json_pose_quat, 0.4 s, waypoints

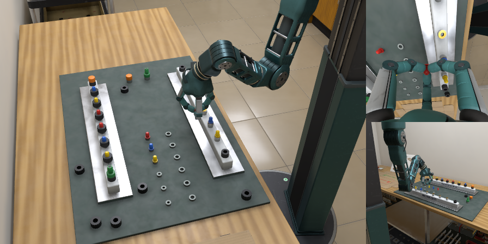R 396 146 970, 0 1 -100, -89 45 0, 8, tips 0 -12 136, 10 5 136, -12 7 136. Base. Camera 468 1140 1804, -2 -75 -66, -100 3 0
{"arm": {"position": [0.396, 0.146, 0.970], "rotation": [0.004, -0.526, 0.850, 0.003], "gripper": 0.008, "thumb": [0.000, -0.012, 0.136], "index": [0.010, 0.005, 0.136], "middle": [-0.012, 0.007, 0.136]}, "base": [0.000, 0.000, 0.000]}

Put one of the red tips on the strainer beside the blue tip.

{"arm": {"position": [0.367, 0.084, 0.970], "rotation": [0.002, -0.523, 0.853, 0.000], "gripper": 0.000, "thumb": [0.000, -0.010, 0.134], "index": [0.006, 0.003, 0.133], "middle": [-0.008, 0.005, 0.133]}}
